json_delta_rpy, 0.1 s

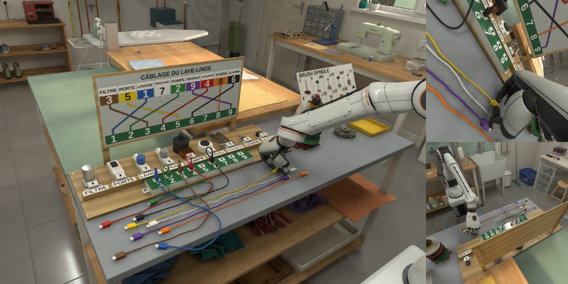R 670 -4 4, -12 -43 -90, 99 1 -13, 1, tips 25 50 154, 26 82 156, 9 62 98, -14 57 88, -29 57 79. Base. Camera -19 811 727, 70 -50 -51, -55 -83 6

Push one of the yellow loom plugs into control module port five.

{"arm": {"position": {"x": -4.0, "y": 2.3, "z": 13.8}, "rotation": {"roll": 0.1, "pitch": -0.6, "yaw": 0.0}, "grip": 0.00, "middle": {"middle_x": 0.0, "middle_y": 0.1, "middle_z": -1.5}, "ring": {"ring_x": -0.9, "ring_y": 1.0, "ring_z": -1.5}, "little": {"little_x": -0.9, "little_y": 0.9, "little_z": -1.4}}}
